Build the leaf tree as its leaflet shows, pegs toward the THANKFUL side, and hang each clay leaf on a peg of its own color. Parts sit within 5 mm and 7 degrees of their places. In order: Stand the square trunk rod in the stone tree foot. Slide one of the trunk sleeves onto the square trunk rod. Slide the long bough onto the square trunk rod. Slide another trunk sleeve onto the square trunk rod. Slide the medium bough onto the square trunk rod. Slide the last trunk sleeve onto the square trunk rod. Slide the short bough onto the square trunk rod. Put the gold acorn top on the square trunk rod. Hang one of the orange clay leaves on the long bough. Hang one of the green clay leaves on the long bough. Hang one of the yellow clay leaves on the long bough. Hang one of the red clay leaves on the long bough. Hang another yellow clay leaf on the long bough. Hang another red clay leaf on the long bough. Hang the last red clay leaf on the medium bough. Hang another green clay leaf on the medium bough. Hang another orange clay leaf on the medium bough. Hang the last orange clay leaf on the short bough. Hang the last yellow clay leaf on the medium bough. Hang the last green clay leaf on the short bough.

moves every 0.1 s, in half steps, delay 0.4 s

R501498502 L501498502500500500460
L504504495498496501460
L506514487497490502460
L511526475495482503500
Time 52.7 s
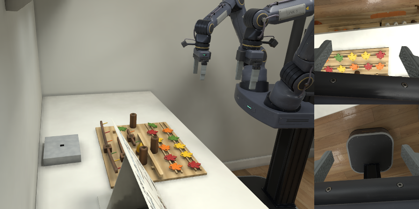C520 R555584584500600500486500599110e600495641 L585567502500600500514500401110e658488519

L514538464495472503500
L517546458492468502460
L516548456490466503460
L518550455491466505460
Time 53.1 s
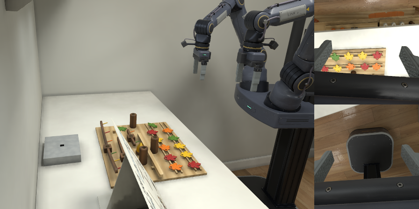C520 R555584584500600500486500599110e600495641 L585570499499600499520499402103e658488519

L520550454491466505500
L519548452490464503500
L517548453490466503500
L517550453491466505500
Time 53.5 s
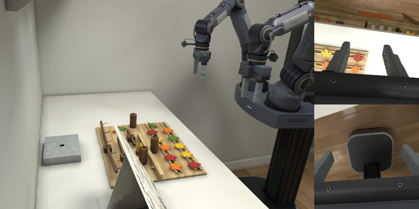C520 R555584584500600500486500599110e600495641 L588580490498600493543494410045e657489519

L520548454491466505500
L520548454490466503500
L518548455490466503500
L520550454491464505500
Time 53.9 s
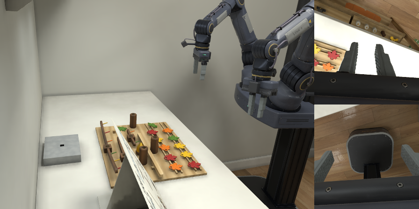C520 R555584584500600500486500599110e600495641 L592592479498599486565490425027e652490516

L520548454491464505500
L520548454490466503500
L518548455490466503500
L518546455490466503500
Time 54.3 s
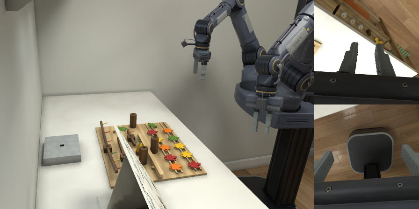C520 R555584584500600500486500599110e600495641 L596603468500598479583488446027e645492513

L517544458491468505500
L516534468493474504500
L512524477494482501500
L506512487496490500500
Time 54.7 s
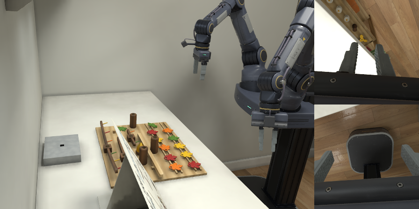C520 R555584584500600500486500599110e600495641 L599614458504596474595488471027e635497508

hold
L501498502
hold
hold
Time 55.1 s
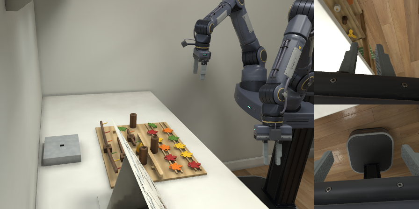C520 R555584584500600500486500599110e600495641 L602622451507595470599489488027e627502505

hold
hold
L502496503
hold
L502496503
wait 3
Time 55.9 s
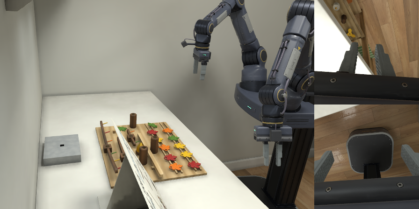C520 R555584584500600500486500599110e600495641 L602622451507595470599489489027e626503505

R502488503e500488500 L503486501e502490496
R502472503e500472500 L501470502e502474496
R504462502e499462498 L502460503e499462498
R503466501e497466499 L502466503e497466499
R501476502e497478499 L501476502e497478499
Le497492499
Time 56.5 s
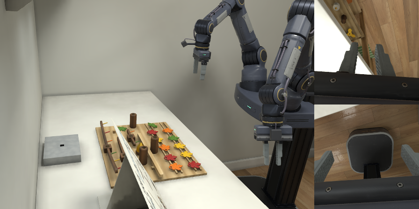C520 R555584584500600500486500599110e600495641 L602621451508595470599489489027e627501505

hold
hold
hold
hold
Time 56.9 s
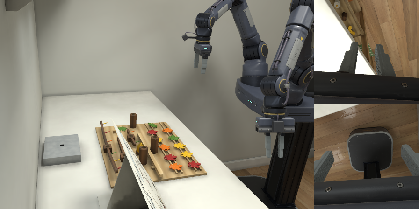C520 R555576584500600500486500599110e600487641 L602614451507595470599489489027e627494504

B506500496
B517500489
B530500481
L495500503500500500500 B542500473
L497500502 B550499467
